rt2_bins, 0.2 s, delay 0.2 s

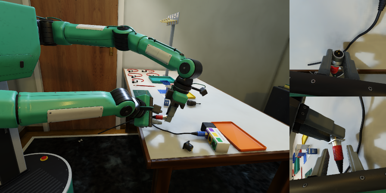R 723 253 50, 33 81 -49, 30 -58 -76, 37. L 759 271 52, -22 -9 -97, 40 -92 -1, 23. Camera 914 -289 347, -41 84 -35, 88 46 8

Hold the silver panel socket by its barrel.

0 121 116 136 128 128 128 162 128 128 128 128 128 128 255
